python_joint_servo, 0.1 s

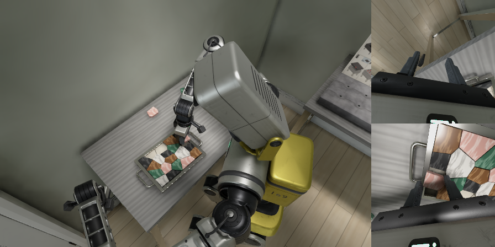R joints 96 42 -114 129 81 -72 -92, 314 -138 858, 0 0 -100, 1 100 0, 49. L joints 76 55 -81 97 -98 89 -120, 460 279 883, -1 0 -100, 32 -95 0, 59. Torso joints 390. Base. Camera 113 392 1766, 20 -54 -82, -94 -35 0
right.servo_j([1.683, 0.737, -1.997, 2.255, 1.408, -1.250, -1.605])
right.gripper.move(0.049)
left.servo_j([1.335, 0.959, -1.422, 1.692, -1.708, 1.548, -2.090])
left.gripper.move(0.059)
torso.move(0.390)
base.move(0.000, 0.000, 0.000)

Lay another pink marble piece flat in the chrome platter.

right.servo_j([1.675, 0.721, -1.995, 2.248, 1.403, -1.243, -1.656])
right.gripper.move(0.039)
left.servo_j([1.334, 0.959, -1.422, 1.692, -1.708, 1.547, -2.090])
